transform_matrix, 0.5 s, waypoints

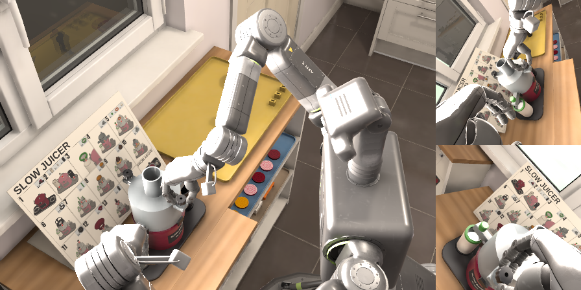R 434 8 1024, 0 1 -100, 100 -4 0, 18, tips 13 29 124, 25 62 125, 6 61 125, -10 43 56, -22 42 51. L 460 261 1153, 0 -1 -100, -20 98 -1, 32, tips 15 -23 124, 24 -70 125, 6 -70 125, -10 -40 66, -22 -39 59. Base. Camera 261 667 1957, 8 -67 -74, -99 -13 0
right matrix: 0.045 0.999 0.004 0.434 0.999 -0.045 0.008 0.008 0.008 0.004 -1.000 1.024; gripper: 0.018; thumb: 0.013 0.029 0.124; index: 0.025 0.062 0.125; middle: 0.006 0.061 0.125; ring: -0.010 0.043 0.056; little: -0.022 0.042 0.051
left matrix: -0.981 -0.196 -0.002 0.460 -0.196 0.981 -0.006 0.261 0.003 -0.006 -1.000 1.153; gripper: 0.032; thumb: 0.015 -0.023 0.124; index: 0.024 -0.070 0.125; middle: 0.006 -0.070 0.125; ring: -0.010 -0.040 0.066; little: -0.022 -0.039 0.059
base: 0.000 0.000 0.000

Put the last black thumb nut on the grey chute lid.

right matrix: 0.913 0.407 0.005 0.434 0.407 -0.913 0.000 0.009 0.004 0.002 -1.000 1.022; gripper: 0.004; thumb: 0.020 0.052 0.116; index: 0.022 0.052 0.121; middle: 0.006 0.052 0.121; little: -0.021 0.041 0.051
left matrix: -0.981 -0.196 -0.002 0.460 -0.196 0.981 -0.005 0.262 0.003 -0.005 -1.000 1.153; little: -0.021 -0.039 0.059
